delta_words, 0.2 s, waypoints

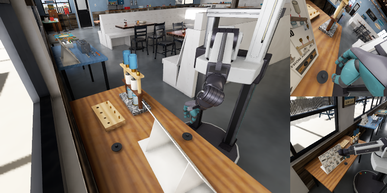R 211 540 628, 1 100 0, -29 0 96, 32, tips 15 24 122, 24 71 123, 6 71 123, -8 31 78, -18 32 71. Base. Camera 683, -2 53 85, 100 4 0

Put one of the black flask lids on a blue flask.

R right 3 down 49 near 2 tipaway 0 close 1t500500500i500500500m499500500r500500499l501500500 B500500500
